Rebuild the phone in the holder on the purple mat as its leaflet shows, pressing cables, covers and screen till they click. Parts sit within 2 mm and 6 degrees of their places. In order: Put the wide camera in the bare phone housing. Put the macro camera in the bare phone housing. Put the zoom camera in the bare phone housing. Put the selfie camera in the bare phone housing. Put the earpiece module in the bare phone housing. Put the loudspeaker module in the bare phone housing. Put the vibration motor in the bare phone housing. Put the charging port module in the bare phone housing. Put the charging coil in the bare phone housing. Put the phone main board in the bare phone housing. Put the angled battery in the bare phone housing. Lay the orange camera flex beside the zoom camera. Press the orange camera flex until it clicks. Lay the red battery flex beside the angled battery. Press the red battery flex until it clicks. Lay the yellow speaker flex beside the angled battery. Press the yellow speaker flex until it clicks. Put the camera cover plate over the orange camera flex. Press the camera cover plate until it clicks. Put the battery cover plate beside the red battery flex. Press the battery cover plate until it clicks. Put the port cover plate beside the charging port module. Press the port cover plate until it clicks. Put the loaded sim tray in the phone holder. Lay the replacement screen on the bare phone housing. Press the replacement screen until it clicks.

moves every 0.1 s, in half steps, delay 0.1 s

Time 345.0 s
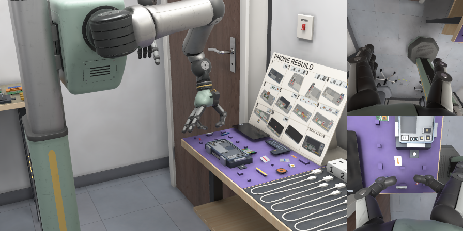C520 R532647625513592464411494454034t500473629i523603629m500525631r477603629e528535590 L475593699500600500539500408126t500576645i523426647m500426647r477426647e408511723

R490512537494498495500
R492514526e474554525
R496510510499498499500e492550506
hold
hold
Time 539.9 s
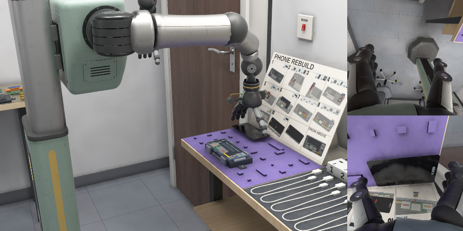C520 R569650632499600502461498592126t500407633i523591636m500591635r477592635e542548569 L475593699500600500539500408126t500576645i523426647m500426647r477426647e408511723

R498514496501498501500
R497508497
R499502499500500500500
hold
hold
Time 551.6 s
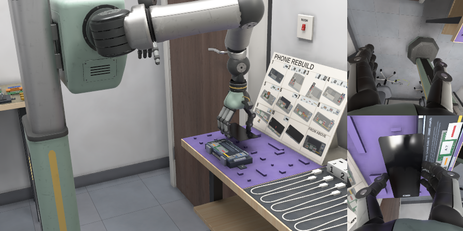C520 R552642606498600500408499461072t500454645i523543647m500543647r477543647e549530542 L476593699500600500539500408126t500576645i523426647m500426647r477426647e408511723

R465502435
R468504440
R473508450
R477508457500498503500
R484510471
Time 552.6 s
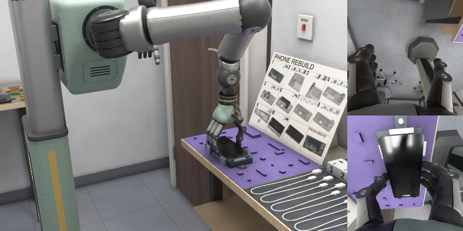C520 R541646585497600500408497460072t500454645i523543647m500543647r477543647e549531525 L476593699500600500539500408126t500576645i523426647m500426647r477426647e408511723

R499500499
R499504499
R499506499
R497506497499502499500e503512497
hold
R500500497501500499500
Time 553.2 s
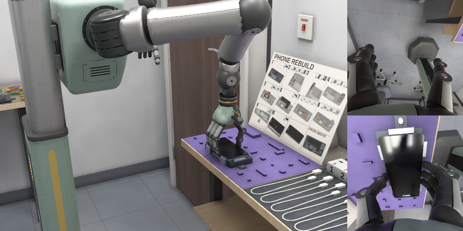C520 R541647585497600500408498461072t500454645i523543647m500543647r477543647e549532525 L476593699500600500539500408126t500576645i523426647m500426647r477426647e408511723

hold
hold
R500500500
R499500501
hold
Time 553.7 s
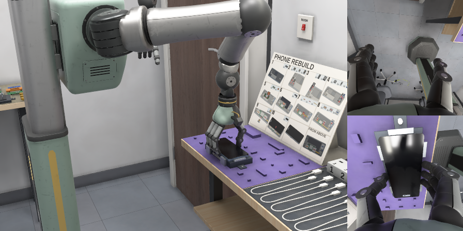C520 R541647585498600500408498461072t500454645i523543647m500543647r477543647e549533524 L475593699500600500539500408126t500576645i523426647m500426647r477426647e408511723

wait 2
Rt500503500i500499500m500499500r500498500
Rt500501500i500500501m500500501r500500501
Rt500499500i500501500m500501500r500501500
R499498499t500499500r500501500
R499494499t500498500i500501500m500501500
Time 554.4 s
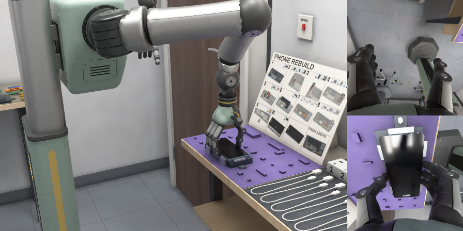C520 R541647585498600500408498461074t500453645i523544647m500544647r477544647e549533525 L476593699500600500539500408126t500576645i523426647m500426647r477426647e408511723

R499488499r500502500
R500480497t500497500i500503500m500503500r500503500
R500474497t500498500i500503500m500503500r500504500
R500480497
R499490499
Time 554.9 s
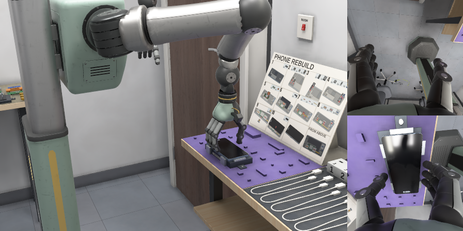C520 R541643585498600500408498461078t500451645i523547647m500547647r477547647e549531524 L476593699500600500539500408126t500576645i523426647m500426647r477426647e408511723

hold
hold
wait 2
R497500497t500503500i500499500m500499500r500499500
R497502497499500499500t500506500i500496500m500496500r500495500
Rt500510500i500492500m500492500r500492500
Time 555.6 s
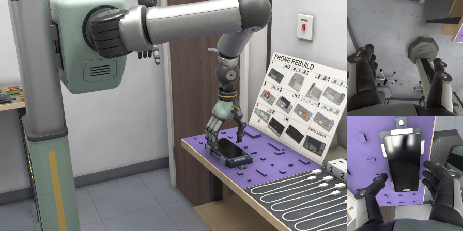C520 R541642585498600500408498461079t500451645i523548647m500548647r477548647e548530523 L476593699500600500539500408126t500576645i523426647m500426647r477426647e408511723

R499502499t500510500i500490500m500490500r500490500
R499504499t500508500i500489500m500489500r500489500
R499504499t500508500i500489500m500489500r500489500
R499504499t500504500i500495500m500495500r500495500
R499504499t500505500i500496500m500496500r500495500
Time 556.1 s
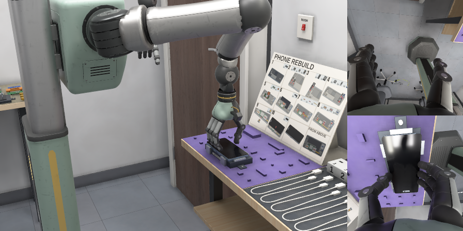C520 R541643585499600499408498461054t500462645i523534647m500534647r477535647e549531524 L476593699500600500539500408126t500576645i523426647m500426647r477426647e408511723

R499506499t500503499i500498499m500497499r500498499
R499508499t500513497i500492498m500492498r500493498
R500508497t500502500i500499500m500499500r500499500
R498512496t500507499i500497500m500497500r500497500
R498516496t500497501i500503501m500503501r500502501
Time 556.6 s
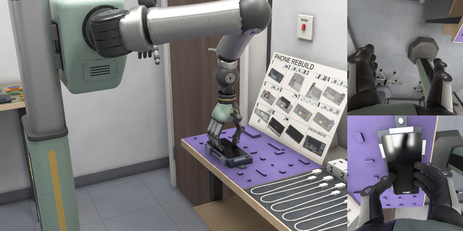C520 R541645586499600500408499461039t500471644i523528646m500527646r477528646e549532525 L475593699500600500539500408126t500576645i523426647m500426647r477426647e408511723

R498520496m500504501
R498524496t500496502i500504501r500503501
R498526496m500505501
Rt500495502i500504501r500503501
R496524496t500494502m500505501
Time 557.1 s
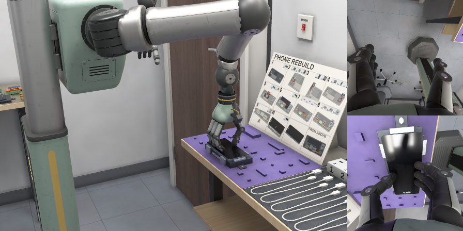C520 R541645586499600500408499461039t500471644i523528646m500528646r477529646e549532525 L475593699500600500539500408126t500576645i523426647m500426647r477426647e408511723

R496516496t500493503i500504502m500505502r500503502
R497506494i500505502
R497494494t500492503m500505502r500504502
R497484494t500492502
R497484497t500496500i500499499m500499499r500500499
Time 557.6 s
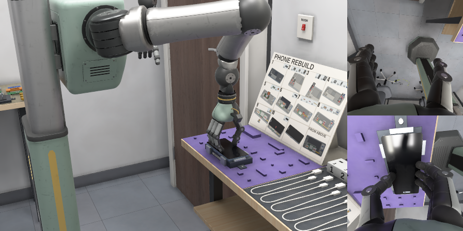C520 R541644585499600499408499461047t500468646i523532648m500532648r477531648e549532524 L476593699500600500539500408126t500576645i523426647m500426647r477426647e408511723

Rt500502499i500497499m500497499r500498499
Rt500504498
R499498499
hold
R500504497
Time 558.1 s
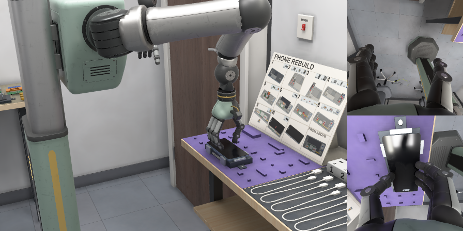C520 R541642585499600499408498461045t500468645i523531647m500531647r477531647e549531524 L476593699500600500539500408126t500576645i523426647m500426647r477426647e408511723

R500510497
R499512499
R500510500
R501508499
R500510497
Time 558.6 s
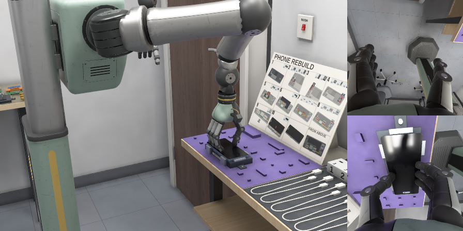C520 R541645585498600499408498461044t500469645i523530647m500531647r477531647e549532525 L476593699500600500539500408126t500576645i523426647m500426647r477426647e408511723

R500514497
R500520497m500499500r500499500
R500526497
R500532497
R500534497m500499500r500499500
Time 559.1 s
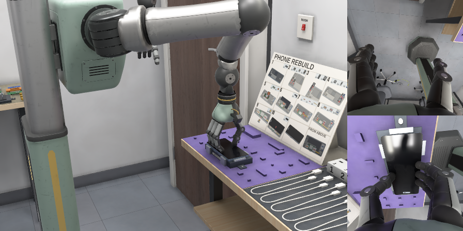C520 R541645586499600499408499461045t500469644i523531646m500531646r477531646e549533525 L475593699500600500539500408126t500576645i523426647m500426647r477426647e408511723

R498532496t500504500i500497500m500497500r500497500e502512510
R498520496t500510499i500494500m500494500r500494500
R498506496t500516497i500491499m500491499r500491499
R498492496i500491499m500491499r500491499
R497480497t500506499i500496500m500496500r500496500
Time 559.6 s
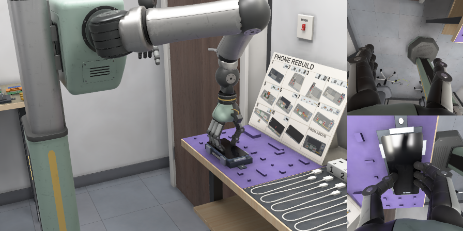C520 R541645586498600499408498461030t500478642i523525646m500526645r477526645e549532525 L476593699500600500539500408126t500576645i523426647m500426647r477426647e409511723

R494480497t500488503i500506501m500506501r500506501
hold
hold
hold
R501500499
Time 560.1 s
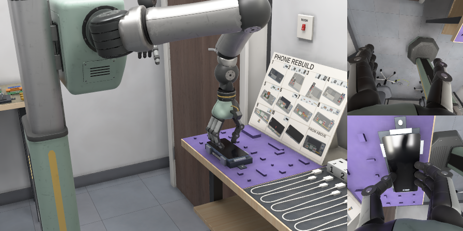C520 R541642585499600499408499461041t500470645i523529646m500529646r477529646e548530524 L475593699500600500539500408126t500576645i523426647m500426647r477426647e408511723

hold
R493484496t500496500i500504500m500503500r500503500
R486458492t500493500i500507500m500507500r500507500
R481442491t500490500i500510500m500510500r500510500
R480438489t500488500i500511500m500511500r500511500
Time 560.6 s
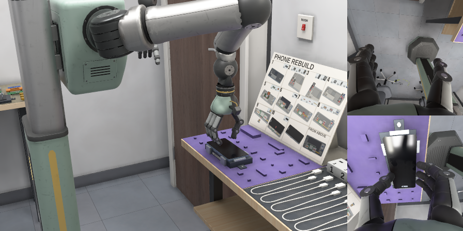C520 R539637585499600500408499461051t500465645i523534646m500534646r477534646e548528523 L476593699500600500539500408126t500576645i523426647m500426647r477426647e408511723

R481440491t500488500i500511500m500511500r500511500
R483448492t500490500i500509500m500509500r500509500e490464488
R487456493
R489462495
R491474495
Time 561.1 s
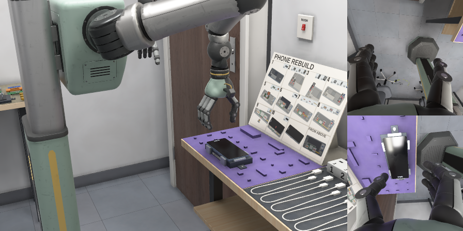C520 R535622583499600500408499461078t500452645i523547646m500547646r477547646e545518518 L476593699500600500539500408126t500576645i523426647m500426647r477426647e408511723

hold
hold
hold
hold
hold
R497500500
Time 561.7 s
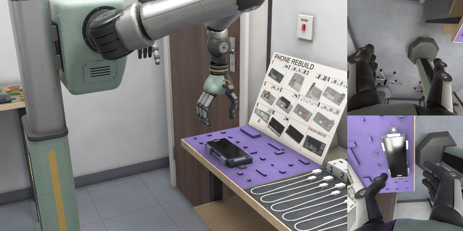C520 R534620582499600499408498461079t500451645i523548646m500548646r477548646e544517517 L476593699500600500539500408126t500576645i523426647m500426647r477426647e408511723

hold
hold
hold
hold
hold
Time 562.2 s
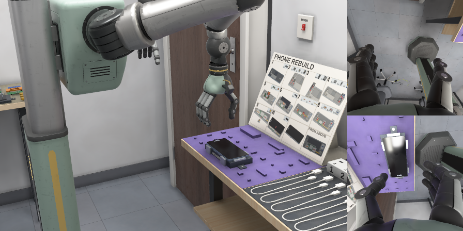C520 R534620583499600499408498461079t500451645i523548646m500548646r477548646e544517517 L476593699500600500539500408126t500576645i523426647m500426647r477426647e408511723

hold
hold
hold
hold
hold
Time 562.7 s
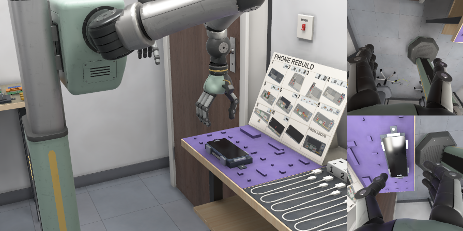C520 R534620583499600499408498461079t500451645i523548646m500548646r477548646e544517517 L476593699500600500539500408126t500576645i523426647m500426647r477426647e408511723

done
